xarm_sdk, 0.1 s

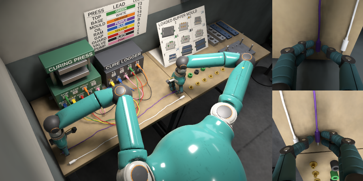R 435 -307 21, -1 -2 -100, 100 -6 -1, 17, tips 0 -18 145, 12 16 146, -12 16 146. L 437 399 23, -2 2 -100, -100 -1 2, 17, tips 0 18 145, 12 -16 147, -12 -16 147. Base. Camera -78 385 1025, 50 -38 -78, -56 -83 5
right.set_servo_cartesian([434.8, -307.1, 20.7, -179.6, 0.9, 86.8])
right.set_gripper_position(115)
right.move_thumb(0.0, -18.0, 145.2)
right.move_index(11.5, 16.1, 146.1)
right.move_middle(-11.5, 16.2, 146.3)
left.set_servo_cartesian([436.9, 399.0, 23.0, 178.6, 1.4, -89.3])
left.set_gripper_position(112)
left.move_thumb(0.0, 17.6, 145.1)
left.move_index(11.5, -16.0, 146.6)
left.move_middle(-11.5, -16.3, 146.5)
base.move(0.0, 0.0, 0.0)

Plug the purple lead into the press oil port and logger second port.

right.set_servo_cartesian([435.0, -307.2, 13.7, -179.7, 0.9, 86.8])
right.set_gripper_position(113)
right.move_thumb(0.0, -18.6, 145.3)
right.move_index(11.5, 16.0, 146.2)
right.move_middle(-11.5, 16.0, 146.4)
left.set_servo_cartesian([436.4, 399.4, 15.4, 178.6, 1.4, -89.3])
left.set_gripper_position(111)
left.move_thumb(0.0, 17.9, 145.2)
left.move_index(11.5, -16.8, 146.7)
left.move_middle(-11.5, -16.1, 146.6)
base.move(-0.1, 0.0, 0.0)
